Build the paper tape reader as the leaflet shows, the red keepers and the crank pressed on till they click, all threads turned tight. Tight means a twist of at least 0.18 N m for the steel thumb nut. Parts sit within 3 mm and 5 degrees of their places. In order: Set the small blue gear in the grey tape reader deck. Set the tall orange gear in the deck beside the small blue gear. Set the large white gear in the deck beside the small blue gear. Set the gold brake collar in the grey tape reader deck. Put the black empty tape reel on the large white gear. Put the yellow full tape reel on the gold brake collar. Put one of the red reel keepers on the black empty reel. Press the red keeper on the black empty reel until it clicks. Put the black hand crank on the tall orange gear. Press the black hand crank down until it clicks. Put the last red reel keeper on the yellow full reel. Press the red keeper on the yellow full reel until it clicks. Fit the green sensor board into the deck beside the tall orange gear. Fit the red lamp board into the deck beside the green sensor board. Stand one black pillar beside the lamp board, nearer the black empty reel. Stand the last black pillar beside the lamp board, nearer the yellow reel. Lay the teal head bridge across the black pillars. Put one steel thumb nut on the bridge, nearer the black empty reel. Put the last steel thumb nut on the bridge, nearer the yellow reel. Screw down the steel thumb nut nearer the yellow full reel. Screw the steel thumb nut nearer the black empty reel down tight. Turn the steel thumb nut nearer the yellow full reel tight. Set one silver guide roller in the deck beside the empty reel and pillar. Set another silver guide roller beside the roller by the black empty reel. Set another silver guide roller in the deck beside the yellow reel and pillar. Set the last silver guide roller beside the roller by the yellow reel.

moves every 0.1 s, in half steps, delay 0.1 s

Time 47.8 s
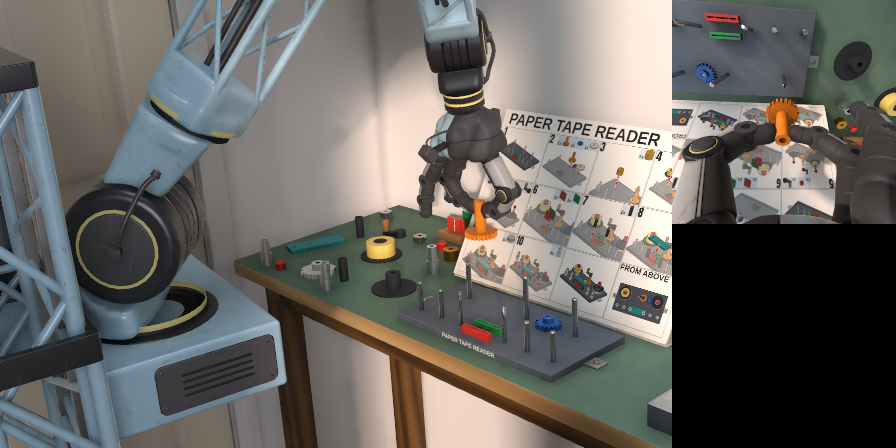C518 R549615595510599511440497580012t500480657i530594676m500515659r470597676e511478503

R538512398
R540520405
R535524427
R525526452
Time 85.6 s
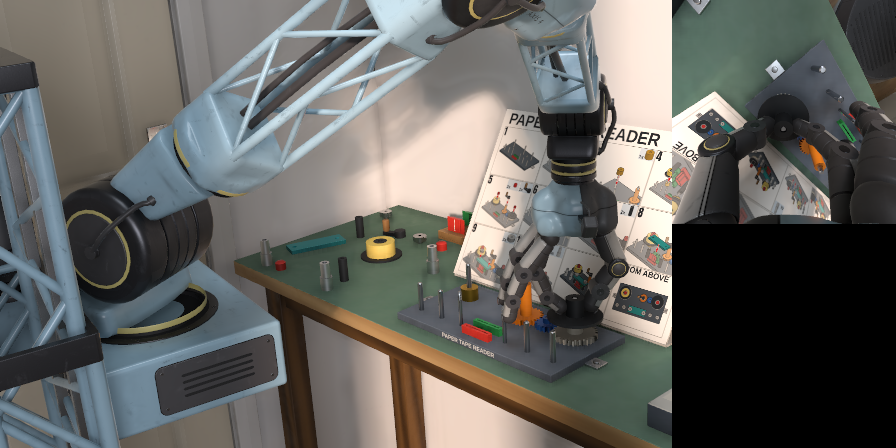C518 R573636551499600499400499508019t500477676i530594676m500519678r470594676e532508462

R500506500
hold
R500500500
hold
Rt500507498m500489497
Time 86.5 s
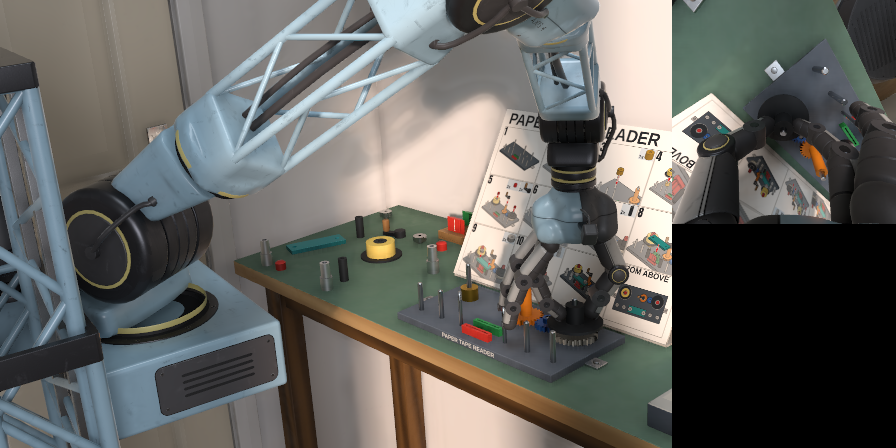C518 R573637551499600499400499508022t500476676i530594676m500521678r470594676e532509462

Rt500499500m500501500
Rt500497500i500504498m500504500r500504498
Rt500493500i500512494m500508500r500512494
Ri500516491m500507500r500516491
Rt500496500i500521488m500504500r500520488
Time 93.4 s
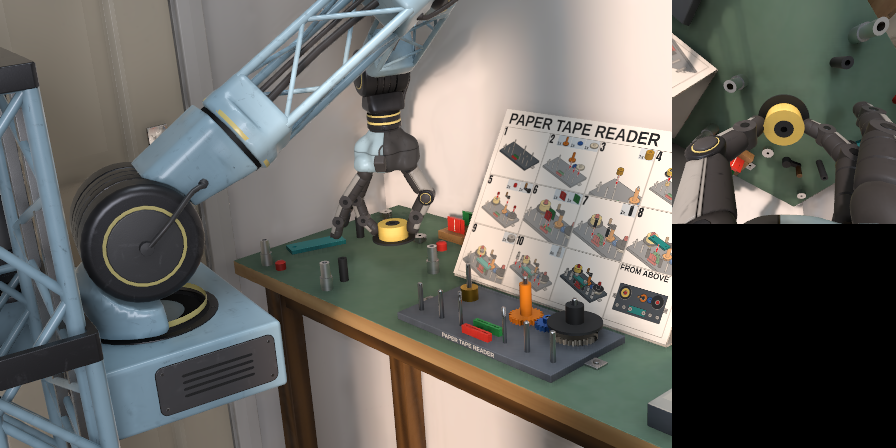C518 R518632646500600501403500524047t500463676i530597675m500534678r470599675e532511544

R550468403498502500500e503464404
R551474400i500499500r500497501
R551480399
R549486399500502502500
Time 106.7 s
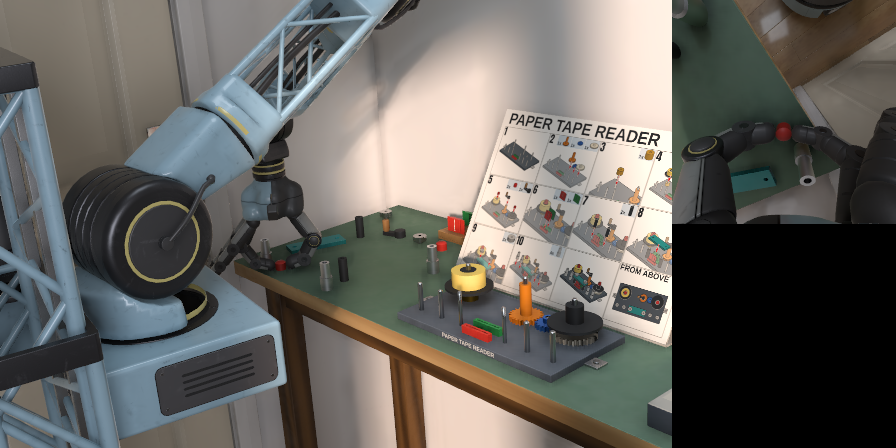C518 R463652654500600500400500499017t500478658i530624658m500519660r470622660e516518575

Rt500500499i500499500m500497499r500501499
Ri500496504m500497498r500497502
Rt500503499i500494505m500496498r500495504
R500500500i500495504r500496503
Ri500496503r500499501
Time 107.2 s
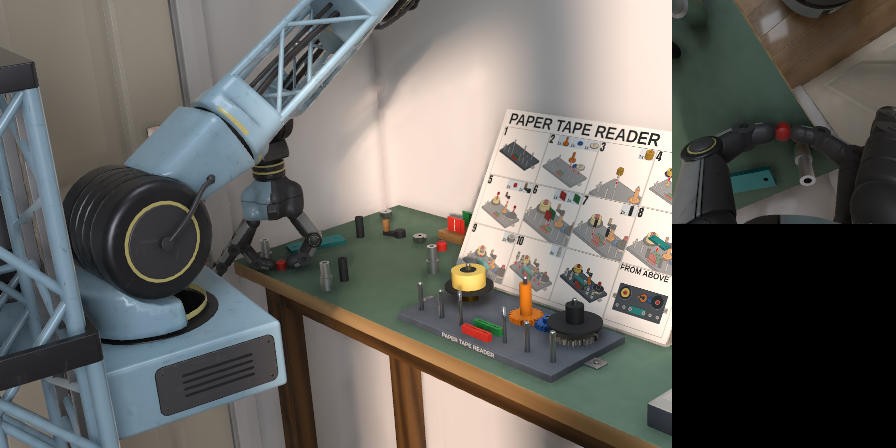C518 R464652654500600500400500499017t500477658i530619662m500518659r470616664e516518575

Ri500496503
Ri500496503m500496499r500501499
R505490497i500496503
R517474487
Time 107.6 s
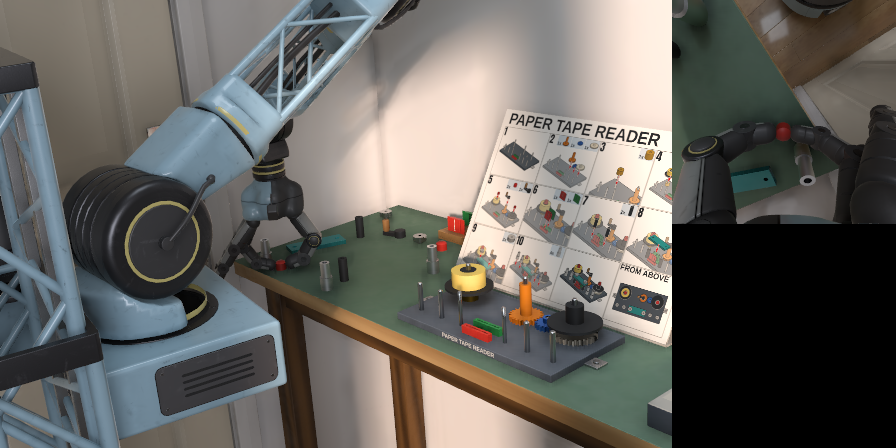C518 R463652655500600500400500499016t500478658i530614666m500518660r470614666e516518575

R540458469r500498501e524472449
R564454451r500497502e535466425
R581456436r500496503e539462408
R587462428r500496503e537462402
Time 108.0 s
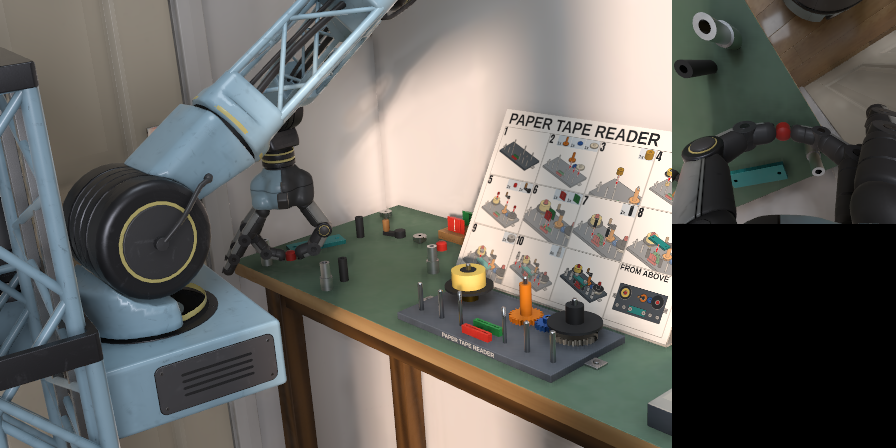C518 R471645649500600501400500499016t500478658i530611668m500518660r470612667e520512566

R587466427e534466399
R587470427r500500499e528470400
R586472425e525474401
R586474425500500500500r500500499
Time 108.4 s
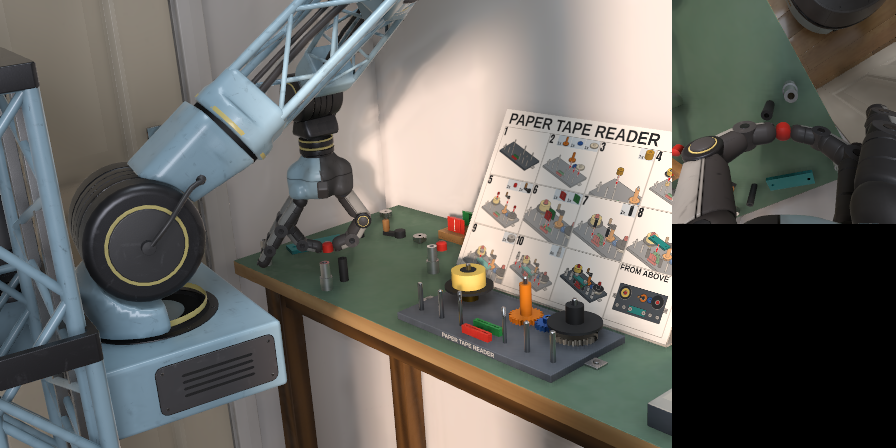C518 R488638634500600501400500499016t500478658i530611668m500518660r470608670e527505545

R586478423r500497502
R586482423e514484401
R585482421e514490401
R587484420
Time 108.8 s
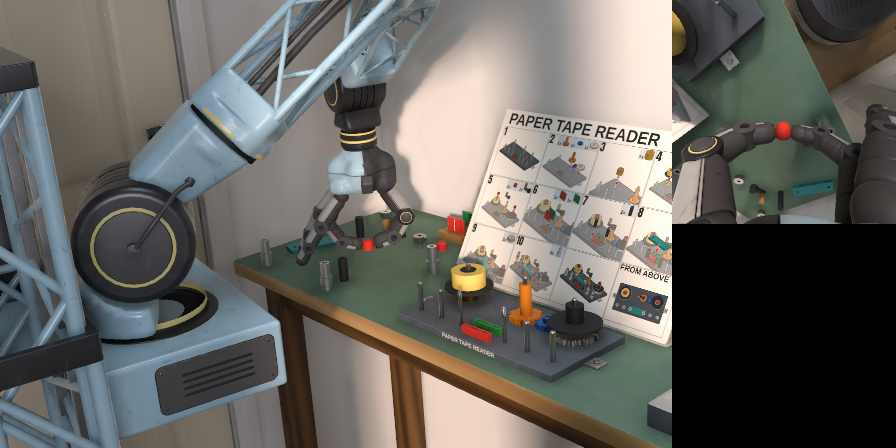C518 R506633618500600501400500499016t500478658i530611668m500518660r470607670e531500524

R587486420
R585488421
R585488421e501500407
R585490419
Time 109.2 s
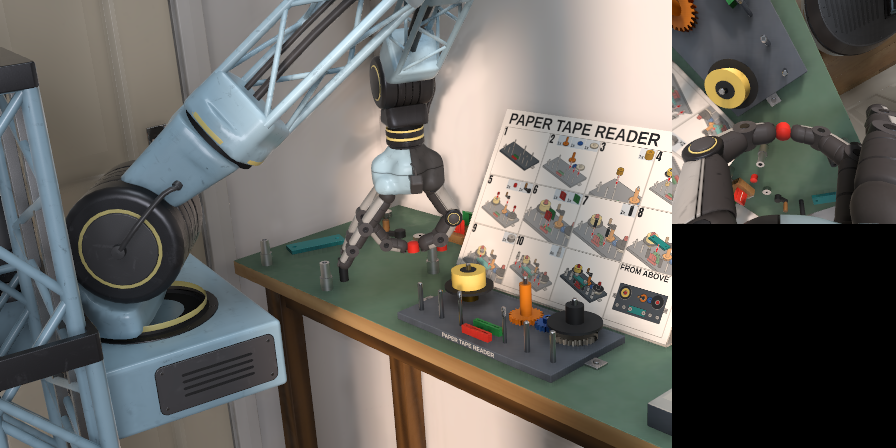C518 R524630602500600501400500499016t500478658i530611668m500518660r470606671e532498504

R584492417
R582494417
R583496419500500500500e496512419
R584498417e498518420
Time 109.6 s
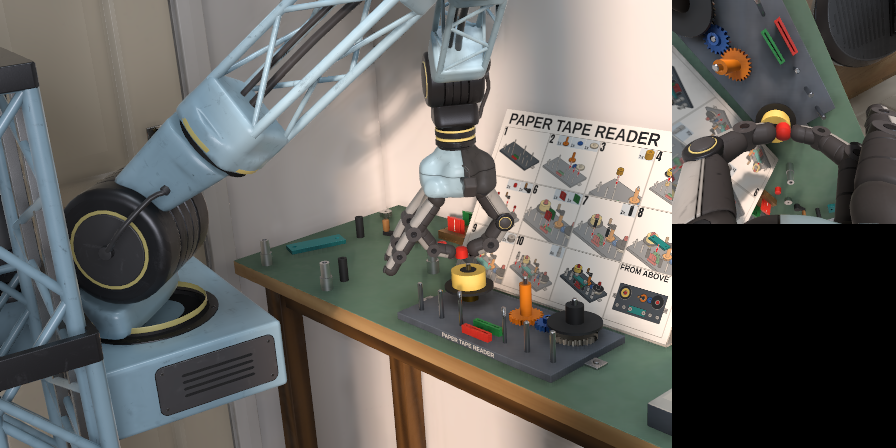C518 R541628585499600501400499499016t500478658i530611668m500518660r470606671e531499486

R584500417e495518425
R582502415e493516432
R580506416e492518436
R580510416e493520440
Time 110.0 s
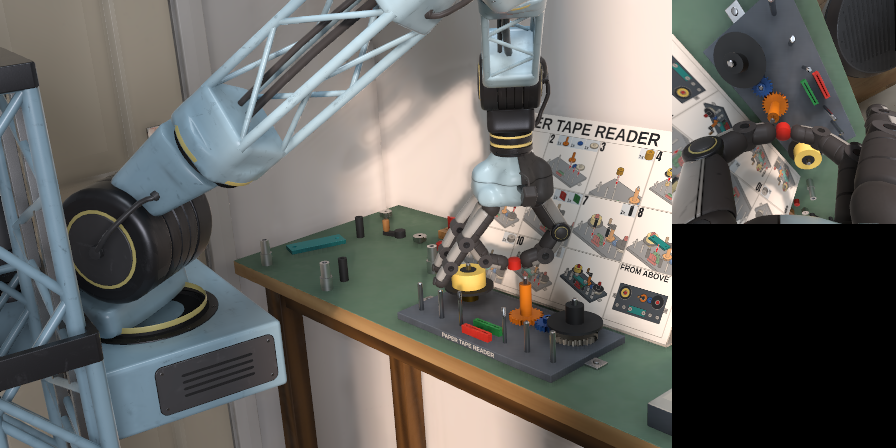C518 R558628568499600502400499499016t500478658i530611668m500518660r470606671e530503470

R566514428
R548518447
R529518468
R513510486
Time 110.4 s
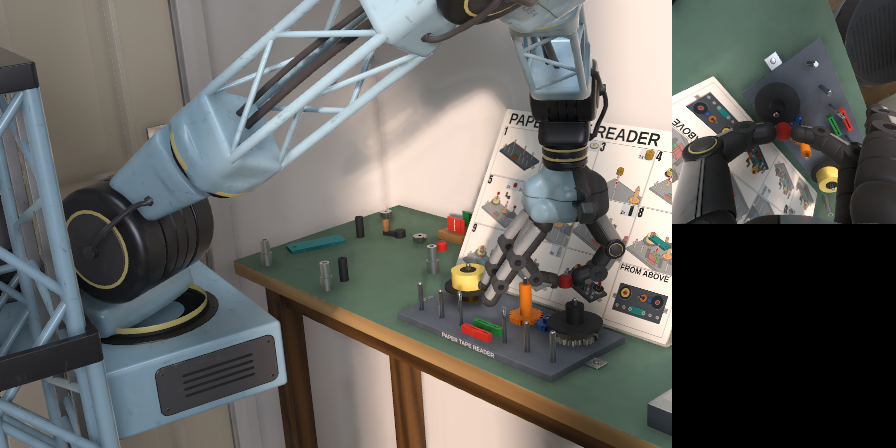C518 R572631553499600502400499499016t500478658i530611668m500518660r470606671e530507460

hold
hold
R498500500
hold
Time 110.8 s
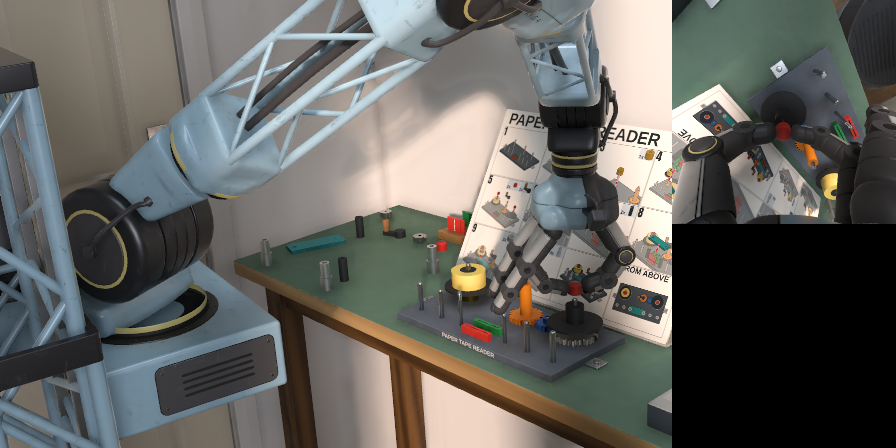C518 R573632551499600502400499499016t500478658i530611668m500518660r470606671e530508459

hold
hold
R498500500
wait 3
R502504501499500504500
R502508501500500506500
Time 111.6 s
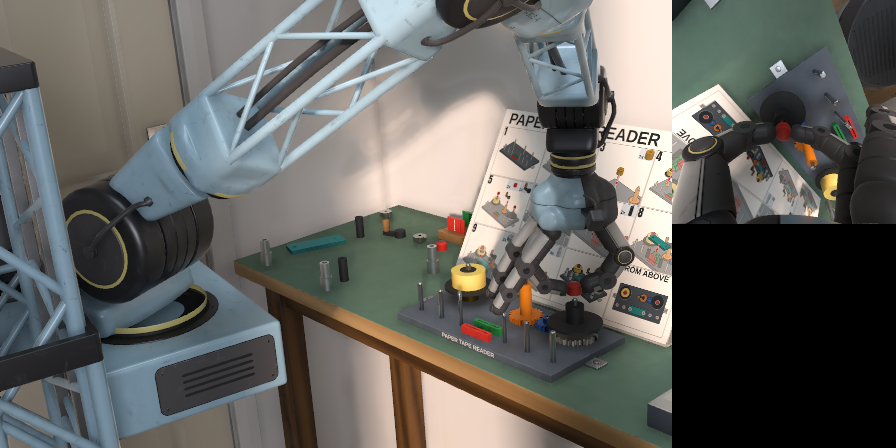C518 R573632551499600501400499499016t500478658i530611668m500518660r470606671e530507459

R502512501
R500510500
R498510500
R500510500
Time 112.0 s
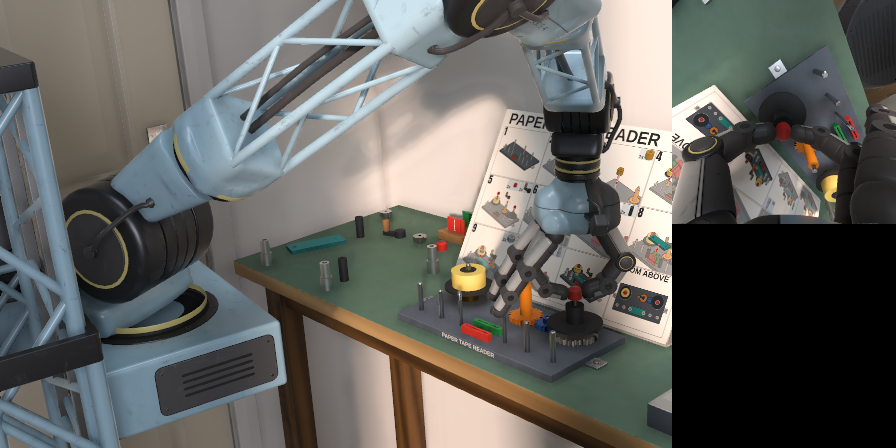C518 R573634551496600501400496499016t500478658i530611668m500518660r470606671e532510459

R500510500
R500508500
R500506500
hold
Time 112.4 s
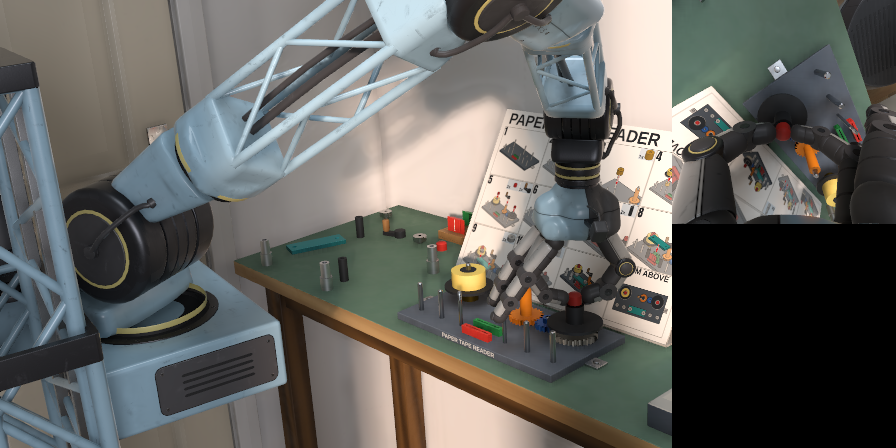C518 R573636551496600501400496499016t500478658i530611668m500518660r470606671e532511460

hold
Rt500501500m500498499
Rt500500501m500499500
Rt500499500m500501500
hold
Rt500498500m500501500
Rt500498500m500502500
Rt500494500i500501499m500506500r500501499
Rt500494500i500507495m500507500r500510494
Rt500496500i500510492r500514490
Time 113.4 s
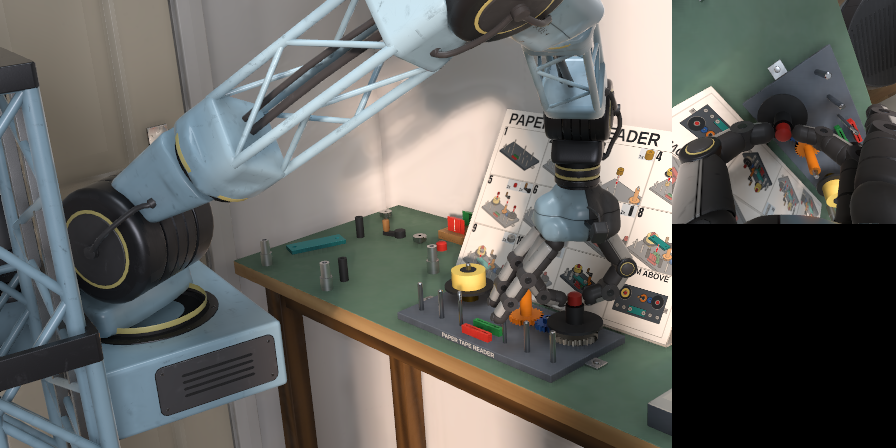C518 R573636551496600501400496499024t500474658i530612668m500522660r470606671e532511460

Rt500499500i500510492r500514490
Rm500501500r500506495
Ri500505496r500505496
R500494500i500505496r500505495
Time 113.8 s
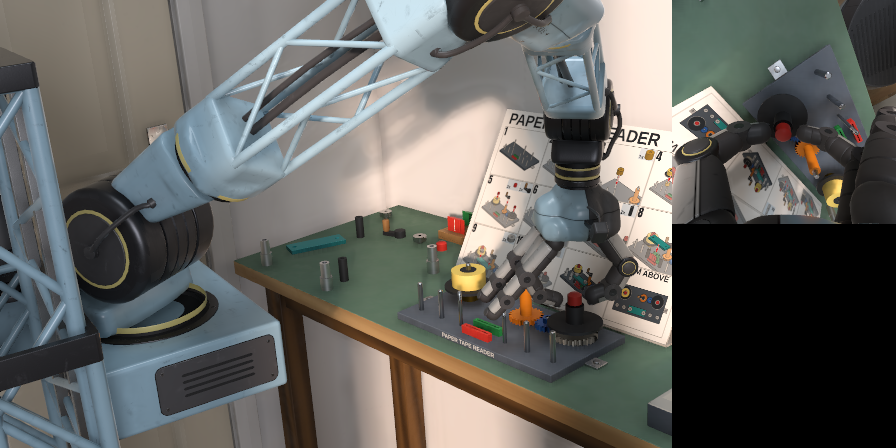C518 R573636551496600501400496499031t500472658i530621661m500526660r470620662e532511460

R500486502500500498500r500504496
R499480502497500497500r500503497e492488500
R499478502497500497500i500502498r500505496e490484502
R500482500499500496500e490486502
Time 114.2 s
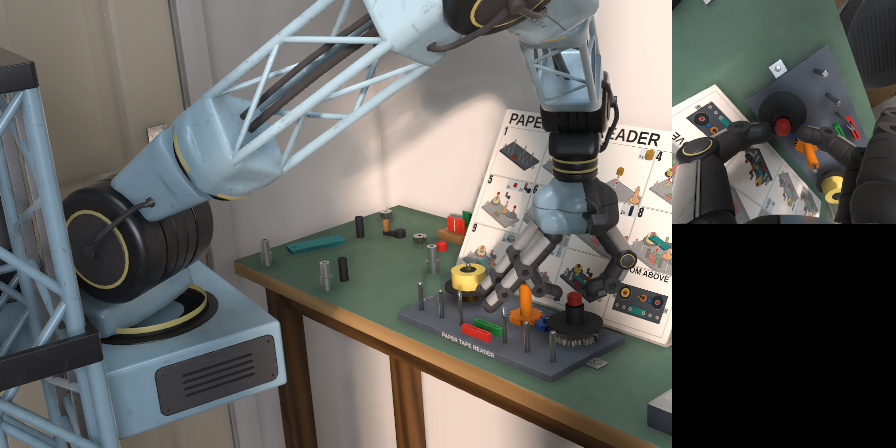C518 R573633551498600500400498499031t500472658i530623659m500526660r470620661e532509460

hold
Rr500501499
hold
R498500500t500503500i500502498m500496500
Rt500505500m500495500
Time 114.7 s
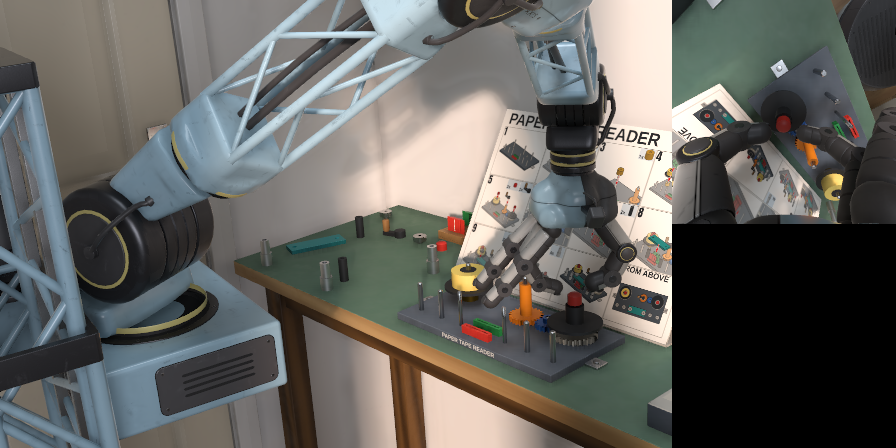C518 R573632551499600500400499499031t500472658i530623659m500526660r470625657e530507460

Rm500495500
Rt500504500m500495500
Rt500503500m500495500
Rt500503500m500495500
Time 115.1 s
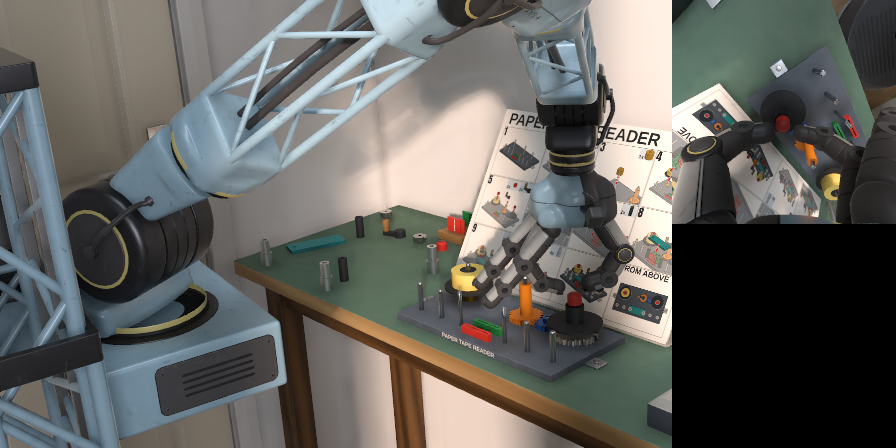C518 R573632551499600500400499499021t500477658i530622659m500521660r470625657e530507460

Rt500503500m500495500
Rt500504500m500495500
Rt500504500m500495500
Rt500504500m500495500
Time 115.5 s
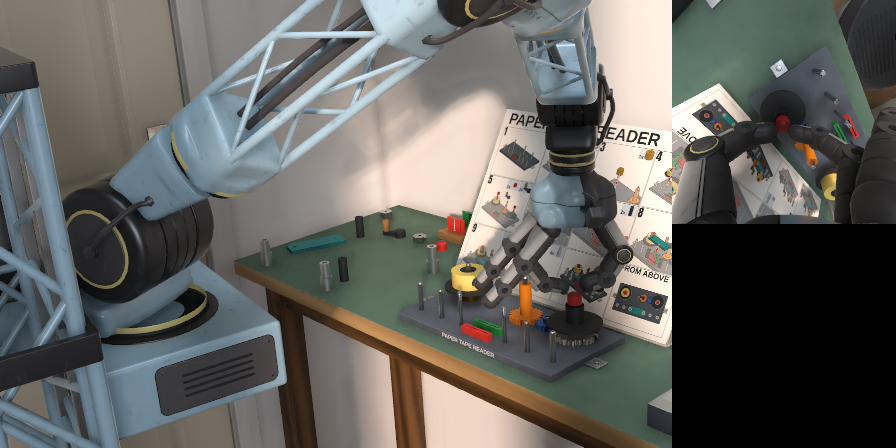C518 R573632551499600500400499499012t500480658i530622659m500515660r470625657e530507460

Rt500504500m500495500
Rt500505500m500495500
Rt500505499m500496500
Rt500505499
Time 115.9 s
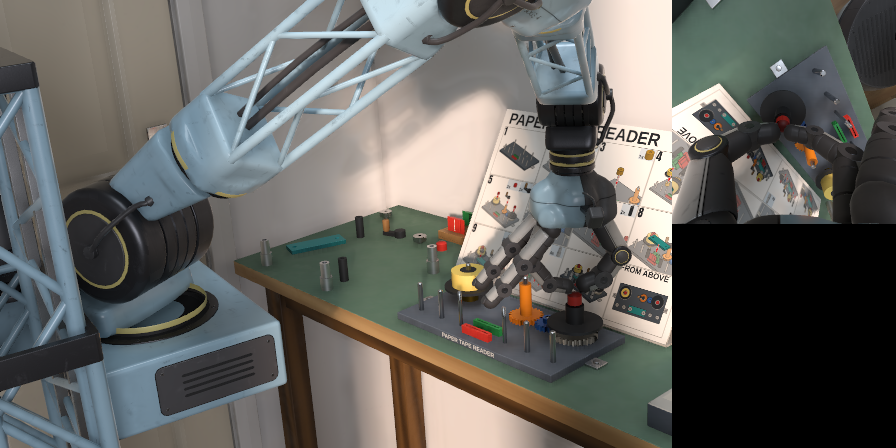C518 R573632551499600500400499499002t500484659i530622659m500509660r470625657e530507460

R500502500t500505499
R500506500t500502499
R500510500i500501499m500496498r500498502
R500514500t500504497i500499501m500490495r500496504
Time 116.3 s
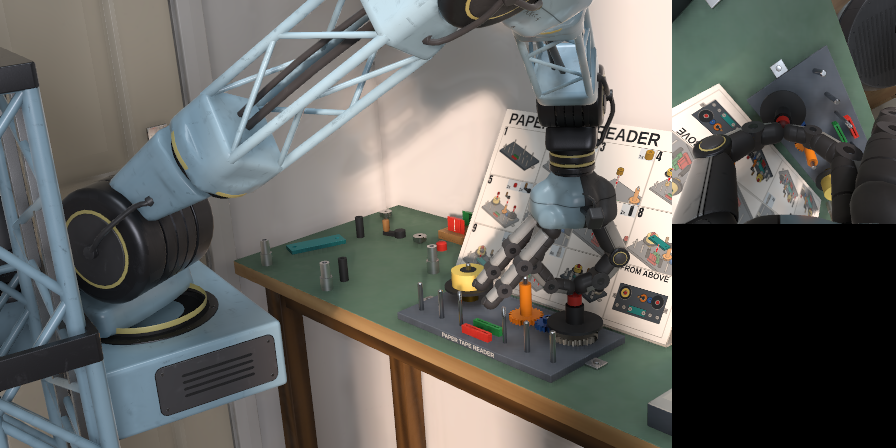C518 R573632551499600500400499499000t500488658i530622659m500508661r470625657e530508460

R500520500t500512492i500497502m500479486r500494505
R500522500t500519487i500495504m500470477r500493506
R500526498t500519488i500492506m500470477r500492506
R499530496i500492506m500470480r500492506
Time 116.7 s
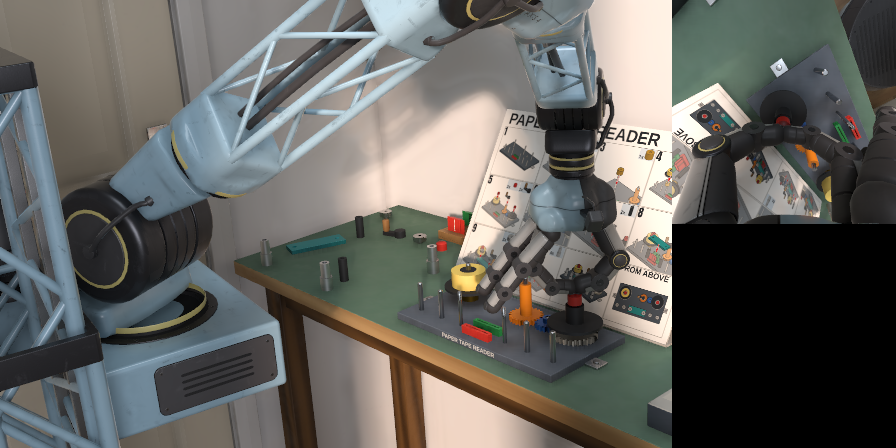C518 R573633552500600500400500499000t500489655i530618662m500506657r470619662e531508461

R499530496i500492506r500492506
Ri500492505m500470481r500492505
Rt500517491i500493505r500493505
Rr500496502
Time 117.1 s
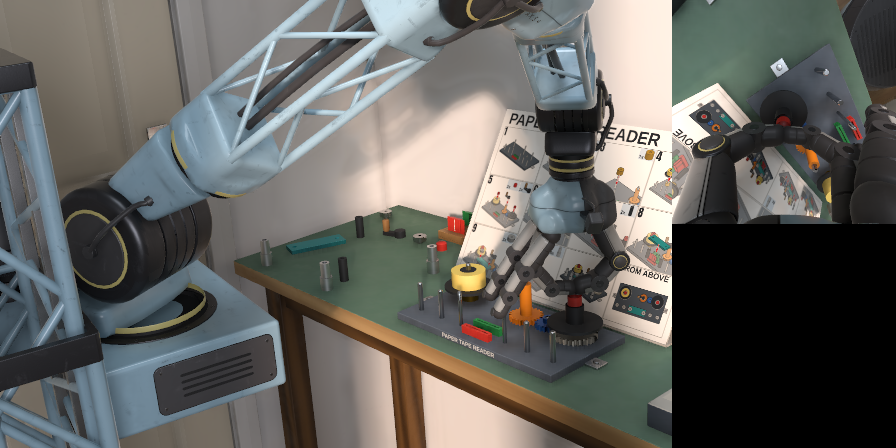C518 R573634552500600501400500499000t500490654i530609669m500506656r470610669e531508461

Ri500496502r500496502
R496516501t500516492i500500499m500473483r500498501
R492490508t500508497i500506496m500485493r500510493
R478468528t500497502i500514491m500503502r500524482e493484514
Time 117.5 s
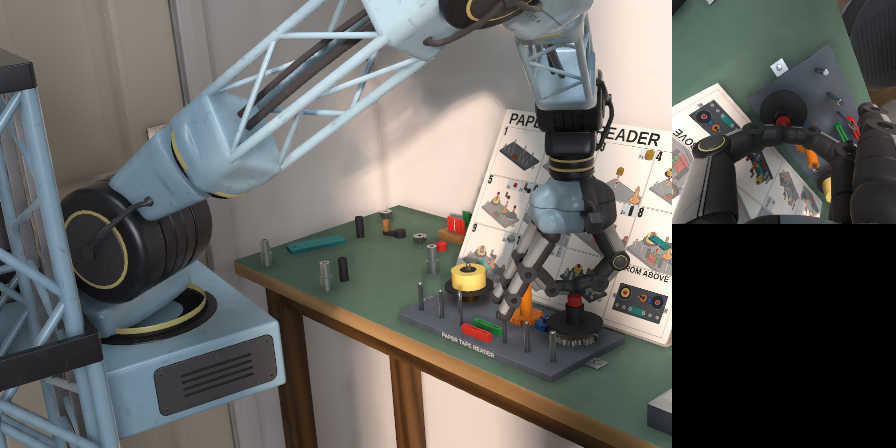C518 R573633552500600500400500499000t500490654i530603673m500506656r470600675e531508461

R459450560t500491503i500515489m500512503e494474533
R446452582t500487503m500515502r500517487e499470552
R442462591t500486501i500509493m500516501r500509493e504472563
R441472593t500488500i500507494m500512500r500507494e508482566
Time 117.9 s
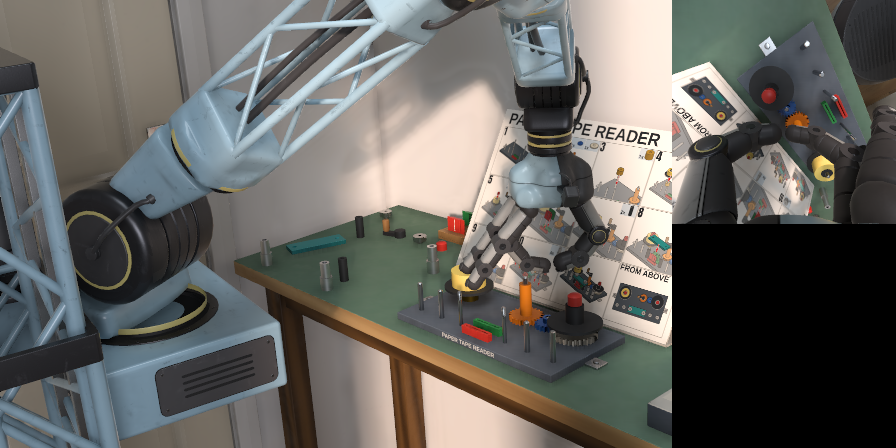C518 R566626562500600500400500499008t500483658i530618662m500515660r470618663e530503467

R441480593500498502500e511490569
R442488597502492501500t500496500i500502498e517500566
R444494599505486503500e522512563
R444502599507482504500e525520560
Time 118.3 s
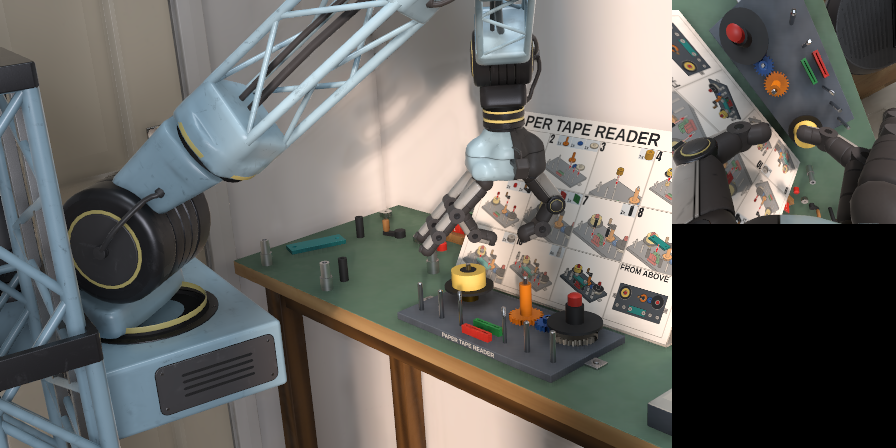C518 R554621581499600500400499497031t500472657i530625657m500526660r470624657e532500481

R446506598509480504500e528526561
R447508600509480504500e528530563
R449512600509480504500e529534567
R453516601507480504500e529538573
